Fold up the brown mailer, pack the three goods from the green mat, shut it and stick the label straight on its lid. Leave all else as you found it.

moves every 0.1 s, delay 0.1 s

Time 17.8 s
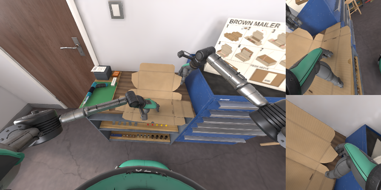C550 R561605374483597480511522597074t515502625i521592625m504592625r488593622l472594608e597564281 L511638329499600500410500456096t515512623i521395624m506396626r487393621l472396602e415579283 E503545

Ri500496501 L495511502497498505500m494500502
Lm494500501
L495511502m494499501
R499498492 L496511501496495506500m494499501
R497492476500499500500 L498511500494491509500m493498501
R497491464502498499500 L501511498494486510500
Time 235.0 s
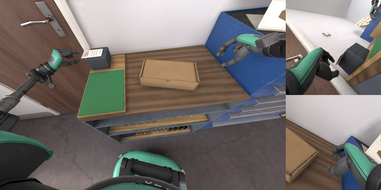C556 R586568340485594529496470595038t515520624i524573625m506573625r490540566l478539559e626538224 L400580374560536571453588494019t515477624i515430625m506457575r490459566l479461560e388561268 E512542

R511500502501499500500 L500500500
hold
hold
hold
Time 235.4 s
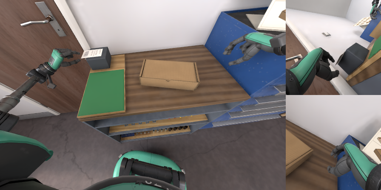C556 R589567341484594530495469595038t515520624i524573625m506573625r490540566l478539559e626538223 L400580374560536571453588494019t515477624i515430625m506457575r490459566l479461560e388561268 E512542

hold
hold
R498501499 L500499499
hold
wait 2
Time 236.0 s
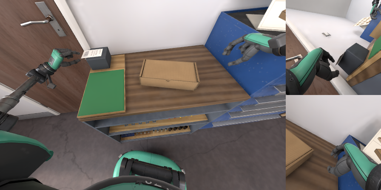C556 R588568340484594530495469595038t515520624i524573625m506573625r490540566l478539559e626538223 L400580374560536571453588494019t515477624i515430625m506457575r490459566l479461560e388561268 E512542

L507498504
L513497508
L516498508
L516499506
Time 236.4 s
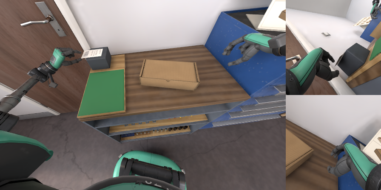C556 R588568340484594530495469595038t515520624i524573625m506573625r490540566l478539559e626538223 L403579376560536571453588494019t515477624i515430625m506457575r490459566l479461560e388562268 E512542

R500499500 L515500503
L512499501
L507499500
hold
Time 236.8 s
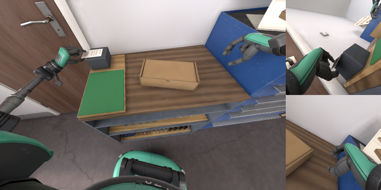C556 R588568341484594530495469595038t515520624i524573625m506573625r490540566l478539559e626538223 L409579378560536572453588494019t515477624i515430625m506457575r490459566l479461560e388562267 E512542

hold
hold
Lt500494500i500504500
hold
Lt500494500i500505500
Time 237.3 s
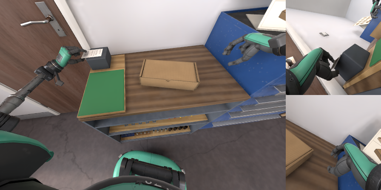C556 R588568341484594530495469595038t515520624i524573625m506573625r490540566l478539559e626538223 L409579378560536572453588494013t515473625i515432625m506457575r490459566l479461560e388562267 E512542

Lt500495500i500505500
Lt500496500i500505500
Lt500496500i501505500
Lt500495500i501505500
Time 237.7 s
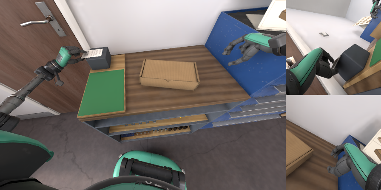C556 R588568341484594530495469595038t515520624i524573625m506573625r490540566l478539559e626538223 L409579378560536571453588494005t515467625i515438625m506457575r490459566l479461560e388562267 E512542

Lt500495500i501505500
Lt500495500i499500500
Lt499495500
Lt500495500i500499500
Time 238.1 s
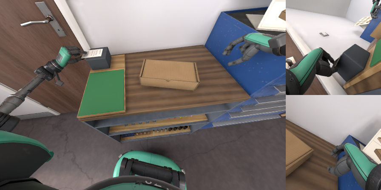C556 R588568341484594530495469595038t515520624i524573625m506573625r490540566l478539559e626538223 L409579378560536571453588494000t515461625i515439626m506457575r490459566l479461560e388562267 E512542

Lt500498500i501502500
Lt500497498i501507498m500500499r500500499l500500499
Lt501493497i502511497m500500497r500500497l500500497
Lt501491496i502512496l501500497
R500500500 Lm500500497r500500497
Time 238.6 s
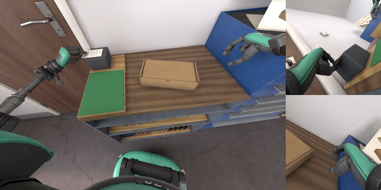C556 R588568341484594530495469595038t515520624i524573625m506573625r490540566l478539559e626538223 L409578378560536572453588494000t516457623i516442625m506457572r490459564l479461557e388562267 E512542

Li501511496m500500497r500500497l501499498
Lm500500497l501500498
Lm500500497r500500497l500500498
Lm500500497l500500498
Lm500500497r499500497l500500498e496492500
Lm500500497l500499498e494487501
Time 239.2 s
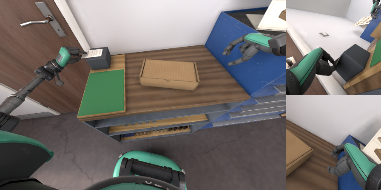C556 R588568341484594530495469595038t515520624i524573625m506573625r490540566l478539559e626538223 L409578378560536572454588494000t515456623i516442625m506456568r491460560l479460554e388561268 E512542

Lm500500497r500499498l500499498e495486502
Lm500500497r500499498e496487502
Lm500499498l500499499e497488502
Le497489503
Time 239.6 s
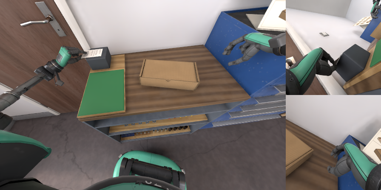C556 R588568341484594530495469595038t515520624i524573625m506573625r490540566l478539559e626538223 L409578378560536572454588494000t516456623i516442625m507456564r490459557l479459552e386556269 E512542

Lm500499499r500498499l500499499e498489503
Le498489503
Rt500505500i500495500m500495500 L499499500
L499495500
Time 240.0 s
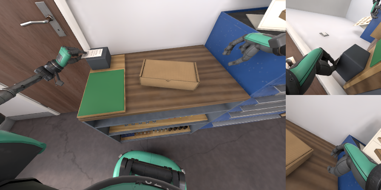C556 R588568341484594530495469595037t515520624i524573625m506573625r490540566l478539559e626538223 L409578378560536571454588494000t516456623i516442625m507455563r490457556l478458551e385552270 E512542

Rm500495500 L499487500
Rm500499500 L499475500t500495498i502509497
Rt500507499i499496499m500497499r500500499l501500499 L499466500500499500500t499494498i501509497
Rt500499500i500499500m500499500r500501500l501500500 L500462500500498500500t499495498i501507498
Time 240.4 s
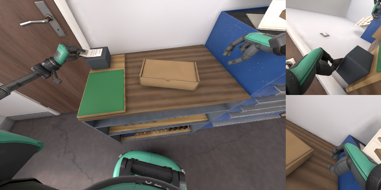C556 R588568340484594530495469595028t515525624i524568625m506568625r490540566l478539559e626538223 L409571378560536571453588494000t516456623i517445624m507455563r490457556l478458551e382547267 E512542

Rt500505499i499497499m500496499r500500499 L507464500500497500500t499498499i500503499
Rt500498501i500502501m500501501r500500501l500500501 L518469502500495500500t499500500i500501500m500500502r500500501l501501501
L529476500501491500500m500501503r500501502l501501502
L540488495501486500500t500499500r500501502
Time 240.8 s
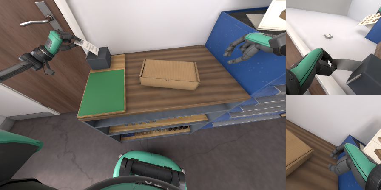C556 R588568340484594530495469595023t515528624i523567625m506566625r490540566l479539559e626538223 L415557379555537575454588491000t515457623i516444625m507455564r490457556l478458551e378540261 E512542

Rm500501500 L546498490501483500500t500497499i500504498
L549503487500484500500t500498499i500502499
L549503487500485500500l500500501
L549503487500486500500i500503499m500500501r499500501
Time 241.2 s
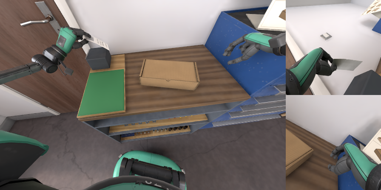C556 R588568341484594530495469595026t515526625i523568626m506567626r490540566l479539560e626538223 L433556375536536586457588481000t515457623i516444625m507456566r490458558l479459553e376535256 E512542

R498499501 L549503487500486500500t501497499i501504499r499500500
R491498505500494500500 L551503487500486500500i500503499m500500499l500500499
R483497509500488500500e497500515 L552503486500485500500t500499500i500501500e513530522
R479497512500486500500 L551504486500484501500m499500500l501500500
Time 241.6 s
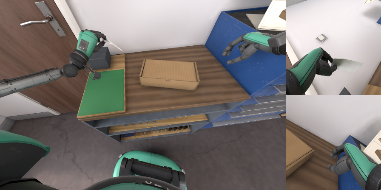C556 R585567342482594529489469594026t515526625i523568626m506568626r490540566l479539560e626538227 L455557370518536591463589472000t515457623i516444625m507456566r490458558l478459553e379544262 E512542

R478497512500486500500 L550504486500484502500t500498499i500502499m500500501r500500501
R478498512500486500500 L549504485500485501500i500502499
R478497512501485500500 L549502484500486501500
R478496512501485501500 L548502483500486501500t500498500
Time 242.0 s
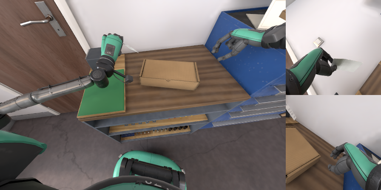C556 R576566347477594524469469590026t515526625i523568626m506568626r490540566l479539560e623540236 L476559363497536593470588464000t515457623i516444625m507456566r490458559l479459553e394563275 E512542

R479497512500486501500 L547502482500486501500m500500501
R479497512500486500500 L546501482500486501500l500501501e562531522
R478497512501486500500 L546501481501487500500e565525518
R477497512501486500500 L546501480501487500500e568520513
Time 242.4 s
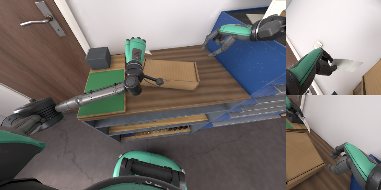C556 R566565352471594519450468581026t515526625i523568626m506568626r490540566l479539560e618543247 L495560356477537590477588458000t515457623i516444625m507456567r490458559l478460554e420577285 E512542

R478498512500486500500 L546502479500486500500e570515508
R478496512500485500500 L546501478500486500500t500497499i500503499m500500499l501499499e570508503
R478497512500485500500 L545501477500486500500t501496499i501505499r500500499e568503498
R477497512500486500500 L544500477500486500500t501495498i501506498m500500498r500499498l500499498e566495498
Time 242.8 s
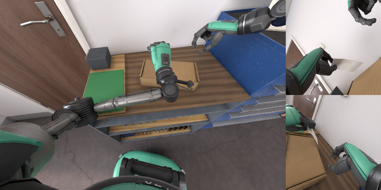C556 R556564357468594512434468568026t515526625i523568626m506568626r490540566l479539560e610544259 L514561347459536584486588455000t515456623i516444625m507456567r490458559l478459554e450582287 E512542

R479497511501487500500 L541501478500488500500t501494498i501507498m500499498r500499498e560487499
R487498507501492500500 L526500486500493500500t501493497i501508497m500499498r500499498e536488499
R495499502 L509499495m500499498l500500499e513495500
R499499499500500500500 Lt501494498i501507498
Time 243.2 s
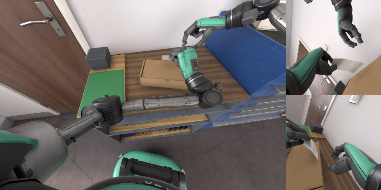C556 R549563360466594508424468556026t515526625i523568626m506568626r490540566l479539560e603544265 L527562339447536577493588453000t515456623i516445625m507455564r490457557l478459552e467578287 E512542

Lt500497499i500503499
L499499501500500500500t500498500i500502500m500501501r500500501l501500501
L500500500m500501502r500501502
R501499500 Lm500501503l501501502
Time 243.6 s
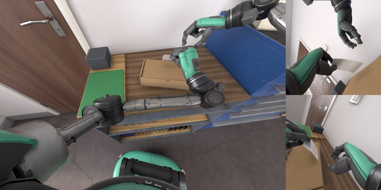C556 R549563360466594508424468556026t515526625i523568626m506568626r490540566l479539560e604544265 L527561339447536577493588453000t515457623i516444625m507455564r490457557l478459552e467578287 E512542

R501498500
Lr500500501
hold
hold
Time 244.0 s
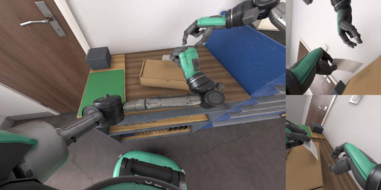C556 R549562360466594508424468556026t515526625i523568626m506568626r490540566l479539560e604543265 L527561339447536577493588453000t515457624i516444625m507456566r490458559l479460553e467578287 E512542

R488505500 L498504505500501500500e496498503
R476510501 L497508509500502500500e494501501
R471513501500499500500 L497509507e496506495
R472514500 L499509501e499509492
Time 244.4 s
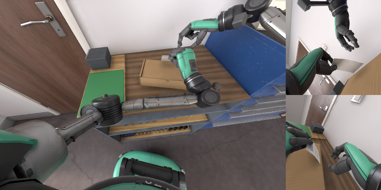C556 R541566361466594508424468556026t515526625i523568626m506568626r490540566l479539560e602545267 L527564342448536577492588453000t515457624i516444625m507456566r490458559l479460554e465579286 E512542

R475514499 L500511494498500500500e499509492
R478514499 L499513489496500501500e499512489
R482513499 L498515487495500501500
R485512498 L498516488495500501500
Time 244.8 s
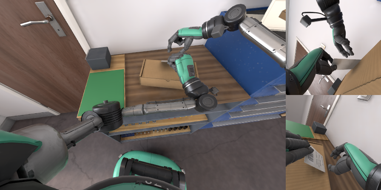C556 R532572360466594508424468556026t515526625i523568626m506568626r490540566l479539560e599548268 L526570338448540576491586449000t515457624i516444625m507456566r490458559l479460554e465583282 E512542

R488511498 L498517490494500501500
R490511498 L499516492494500501500
R491512497 L499510496
R493513497
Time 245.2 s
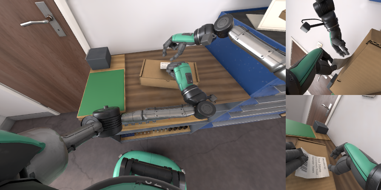C556 R527577359466594507424468556026t515526625i523568626m506568626r490540566l479539560e598550268 L526577335448544573490582443000t515457624i516444625m507456566r490458559l479460554e464586279 E512542

R496508499 L500500500
hold
hold
Rt500499500 Lt501496499i501504499
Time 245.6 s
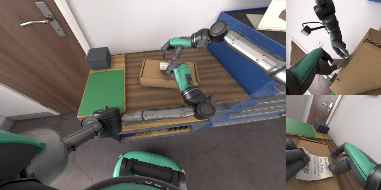C556 R526579359466594508424467556026t515527624i523568626m506568626r490540566l479539560e597551268 L526577335448544573490582443000t515457624i516444625m507456566r490458559l479460554e464586279 E512542

hold
R501502501
R501503502500501500500
R500504501t499498500
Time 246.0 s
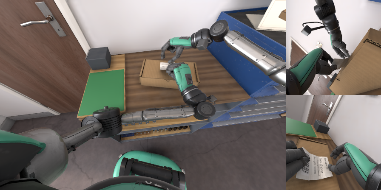C556 R526579359466594508424467556026t516527624i523568626m506568626r490540566l479539560e597551269 L526577335448544573490582443000t516456624i517444626m507456566r490458559l479460554e464586279 E512542

R499504499 L500500500
R497505496
R496504493
R495504489
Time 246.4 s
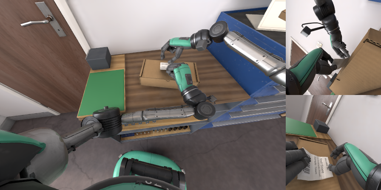C556 R525579358466594508424468557024t513529623i523568626m506568626r490540566l479539560e598552268 L526577335448544573490582443000t516456624i517444626m507456566r490458559l479460554e464586279 E512542

R495504487t502496502
R495504485t502495502
R496504485t502493502
R497504486
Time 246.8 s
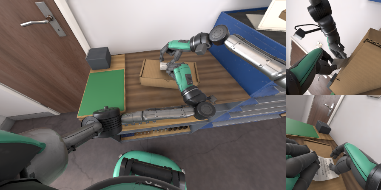C556 R524580352466594509424467557022t514530624i523568626m506568626r490540566l479539560e602552265 L526577335448544573490582443000t516456624i517444626m507456566r490458559l479460554e464586279 E512542

R498504488t503491502
R498505492t503490502
Rt503489502
hold
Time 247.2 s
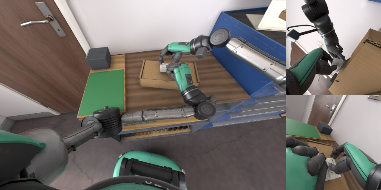C556 R523580349466594509424467557022t514530624i523568626m506568626r490540566l479539560e603553263 L526577335448544573490582443000t515456624i517444626m507456566r490458559l479460554e464586279 E512542

R500505499t504488502 Lt502494498i501506498
Rt504487502 Lt502492497i501507497m500500499r500500499l500499499
R500506499t504486501 Lt503491497i501508497m500500498r500499498
R499507499 Lt503490497i501509497l500499498
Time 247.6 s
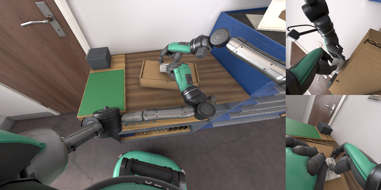C556 R523580350466594509424467557023t515529624i523568626m506568626r490540566l479539560e603553263 L526577335448544573490582443000t515456624i517444625m507456565r490458558l478459553e464586279 E512542

R499508498t503486502 Lt503489496i501510497m500499498r500499498
R499508498t504486502
Rt504485502 Lt503490496m500499498
hold
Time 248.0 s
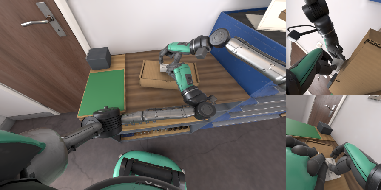C556 R523580350466594509424467557024t514529623i523568626m506568626r490540566l479539560e603553263 L526577335448544573490582443000t514455624i516444626m507455563r490457556l478459551e464586279 E512542

Rt504484503
hold
Rt505483503 Lt503492497i501507497
R499510498t505483502 Lt501497499i500502499
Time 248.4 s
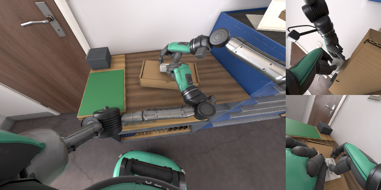C556 R523580350466594509424467556024t514528624i523568626m506568626r490540566l479539560e603553263 L526577335448544573490582443000t514456624i516445625m507454563r490457556l478459551e464586279 E512542

Lt500501500i500499500
Rt505482502 Lt500502500i500499500
Lt500502500i500498500
Lt500503500i499498500
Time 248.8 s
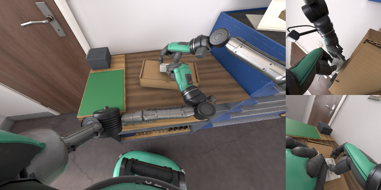C556 R523580350466594509424467556025t515528624i523568626m506568626r490540566l479539560e603553263 L526577335448544573490582443000t514458624i516443625m507454563r490457556l478459551e464586279 E512542

Rt505481502 Lt500508500i499494500m500500502r500501501l500501501
Lt500515500i499492500m500503504r500502504l500501504
Lt501515500i500494500m500501504r500501504l500501503
Rt505480502 Lt501513500i500497500m499501507r500501503l501502503
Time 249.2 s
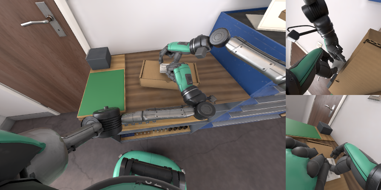C556 R523580350466594509424467556025t515528624i523568626m506568626r490540566l479539560e603553263 L526577335448544573490582443009t515470623i515436625m507456566r490459560l478460554e464586279 E512542

R500510498 Lt501509501m499500505r500502504l501502503
Lm500500503l501501503
Lt501502501m500500502r500501503
Rt505480502 Lt501500501m500500502r500500502l500500502
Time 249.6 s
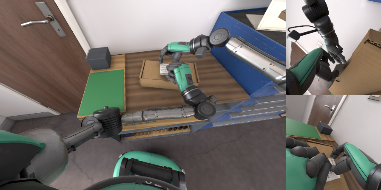C556 R523580350466594509424467556025t515527624i523568626m506568626r490540566l479539560e603553263 L526577335448544573490582443017t515478624i515435625m506457571r490461564l479461558e464586280 E512542

Lt501498501m500500502
Rt505479501 Lt501497501m500500502r500499501
Lt501497500m500500502r500499501l500499501
L499500498t500498500
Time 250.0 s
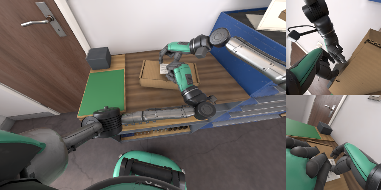C556 R523579350466594509424467556026t516526624i523568626m506568626r490540566l479539560e603553263 L526577335448544573490582443013t515474625i515435625m506457573r490460565l478461559e464586279 E512542

L499500495t500498500
hold
Rt503482502 Lt498497499
Lt497497499
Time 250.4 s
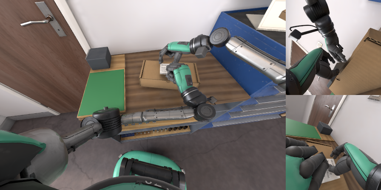C556 R523579350466594509424467556027t516525624i523568626m506568626r490540566l479539560e603553263 L525577334447544573490582443012t517473625i515435625m506457574r490460566l478461560e464586279 E512542

hold
R500510497t503482502 Lt499500500
R499510494t503483502 L500500500
R499509490
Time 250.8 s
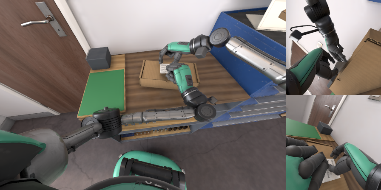C556 R523579349466594509424467556026t515526624i523568626m506568626r490540566l479539560e603553263 L525577333448544573490582443010t515471624i515435625m506457574r490460566l478461560e464586279 E512542

R499509487
R498509487
R499508491
Rt503484501
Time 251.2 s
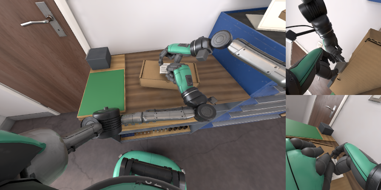C556 R522579345466594509424467556028t515525625i523568626m506568626r490540566l479539560e606553261 L525576333448544573490582443010t515471624i515435625m506457574r490460566l478461560e464586279 E512542

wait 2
Rt502486501
R500509498
Rt502487502
hold
R500509499t503488502
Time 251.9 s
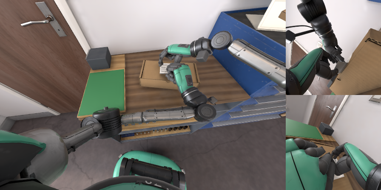C556 R522580345466594509424467557027t515525624i523568626m506568626r490540566l479539560e606553261 L525576333448544573490582443010t515471624i515435625m506457574r490460566l478461560e464586279 E512542

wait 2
R499510499t502488501 L500500496
L499500491
Rt502489501 L498500486
R500509499 L496500483499500500500e498509488
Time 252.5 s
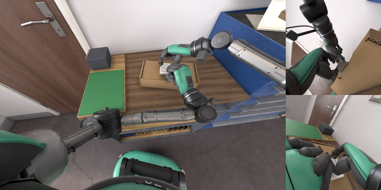C556 R522580345466594509424467557027t515525624i523568626m506568626r490540566l479539560e605553261 L525576331448544573490582443010t515471624i515435625m506457574r490460566l478461560e463587278 E512542

L492497477496500500500e496513483
R499509499t502490502 L487492473494500501500e495516478
L479487475491500502500e492517475
L472483482489499502500e491517473
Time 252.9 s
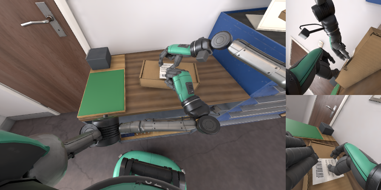C556 R522580345466594509424467557027t515526624i523568626m506568626r490540566l479539560e605553261 L521574320448549570489578438010t515471624i515435625m506457574r490460566l478461560e461594269 E512542

L466481489489499502500e491515473
Rt502491502 L464481495490499502500e491513475
L463480500492500502500e489508485
Rt502491501 L465482503493500502500
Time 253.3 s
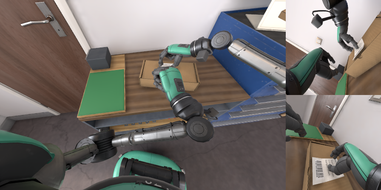C556 R522580345466594509424467557027t515526625i523568626m506568626r490540566l479539560e606553261 L506566315446558561488566426010t515471624i515435625m506457574r490460566l478461560e457599259 E512542

L478489503
hold
Rt501491501 L500500501500499500500
hold
